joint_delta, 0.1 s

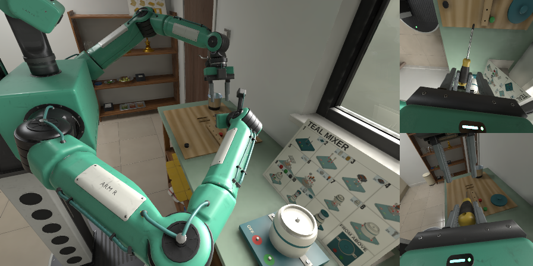R joints 78 56 -74 103 130 -47 -51, 610 -133 257, 14 90 -42, 99 -16 0, 33. L joints 122 11 -114 77 139 -66 134, 619 -69 308, -5 -36 -93, 99 -15 1, 50. Torso joints 601. Base. Camera 275 -729 647, 30 76 -57, 94 -35 3

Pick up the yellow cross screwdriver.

R499501501501501500500467 L502501502499501495500500 B500500500
